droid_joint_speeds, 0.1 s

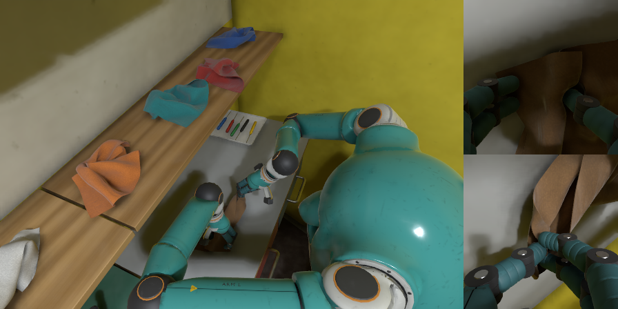R joints 64 39 -56 140 31 -115 43, 393 -86 893, 56 1 -83, 58 70 41, 0, tips 0 -3 145, 12 6 147, -12 5 147. L joints 97 49 -88 111 -95 74 84, 411 82 838, -1 0 -100, 100 0 -1, 42, tips 0 30 145, 12 -29 147, -12 -28 147. Torso joints 451. Base. Camera 141 428 1659, 34 -61 -71, -91 -42 -7

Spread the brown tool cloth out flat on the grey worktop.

[0.00, 0.00, 0.00, 0.00, 0.00, 0.00, 0.00, 1.00, 0.000, 0.000, 0.000, 0.000, 0.000, 0.000, 0.000, 0.000, 0.000, 0.06, 0.05, 0.05, 0.06, 0.07, 0.05, 0.00, 0.75, 0.000, -0.016, -0.002, 0.000, 0.000, 0.000, 0.000, 0.011, -0.002, 0.000, 0.000, 0.000, 0.00]
